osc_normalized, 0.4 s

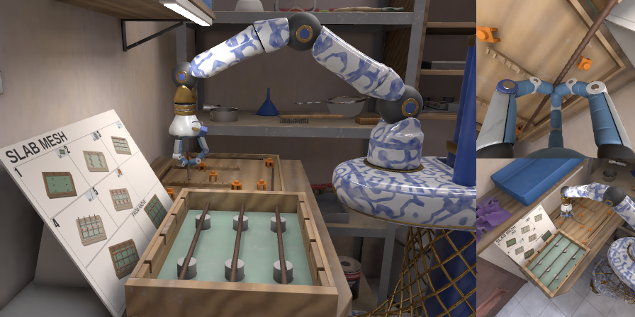R 648 31 88, 1 -1 -100, 98 19 1, 1, tips 0 -13 131, 5 4 132, -5 4 132. Base. Camera 448 1049 390, 5 -96 -26, -100 -5 1

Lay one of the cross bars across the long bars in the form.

[-0.288, 0.667, 0.003, 0.011, 0.002, 0.667, 0.79, 0.000, 0.000, 0.000, 0.000, 0.000, 0.000, 0.000, 0.000, 0.000, 0.000, 0.000, 0.000]
